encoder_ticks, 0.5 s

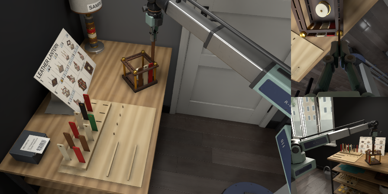R joints 37 101 209 209 0 -101 10, 740 -520 296, 0 0 -100, -73 -68 0, 3. Torso joints 626. Base. Camera 604 458 917, 12 -66 -74, -98 -19 1
2469,3197,209,209,2049,902,2161,3,626,0,0,2048

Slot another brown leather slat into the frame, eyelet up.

2469,3174,207,207,2049,924,2161,0,626,0,0,2048
